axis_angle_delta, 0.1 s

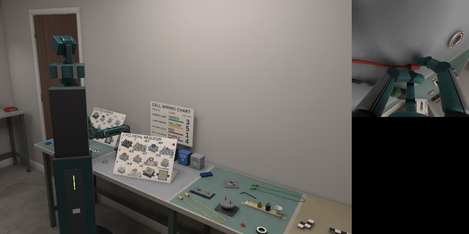R 195 -318 873, 17 44 -88, 33 82 47, 31, tips 0 22 124, 21 12 153, -21 12 153. Base. Camera -1899 -174 1805, 92 -26 -28, -27 -96 3

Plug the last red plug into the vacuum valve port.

position: 0.0 0.0 0.0; gripper: 2.9; thumb: 0.0 0.0 -0.1; index: -0.1 -0.1 -0.1; middle: 0.1 -0.1 -0.1
